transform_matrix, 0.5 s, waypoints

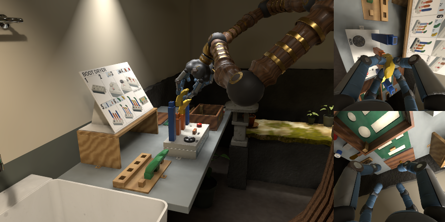R 681 -459 268, 51 -18 -84, 85 21 48, 70, tips 0 -45 178, 45 0 179, 0 44 179, -45 0 179. L 669 -33 290, 55 -4 -83, 64 66 39, 32, tips 0 26 179, 25 0 178, 1 -25 178, -26 1 179. Base. Camera 416 1149 555, 27 -92 -28, -96 -27 -3
right matrix: -0.091 0.853 0.514 0.681 0.960 0.212 -0.183 -0.459 -0.265 0.477 -0.838 0.268; gripper: 0.070; thumb: 0.000 -0.045 0.178; index: 0.045 0.000 0.179; middle: 0.000 0.044 0.179; ring: -0.045 0.000 0.179
left matrix: -0.532 0.644 0.549 0.669 0.754 0.656 -0.038 -0.033 -0.385 0.394 -0.835 0.290; gripper: 0.032; thumb: 0.000 0.026 0.179; index: 0.025 0.000 0.178; middle: 0.001 -0.025 0.178; ring: -0.026 0.001 0.179
base: 0.000 0.000 0.000

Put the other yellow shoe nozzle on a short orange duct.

right matrix: -0.091 0.853 0.514 0.680 0.960 0.213 -0.182 -0.457 -0.265 0.477 -0.838 0.269; middle: 0.000 0.045 0.179
left matrix: -0.526 0.644 0.555 0.684 0.753 0.656 -0.047 -0.043 -0.394 0.394 -0.830 0.254; gripper: 0.016; thumb: 0.000 0.012 0.172; index: 0.007 0.006 0.168; middle: -0.003 -0.007 0.169; ring: -0.007 -0.002 0.169
base: -0.001 0.000 0.000
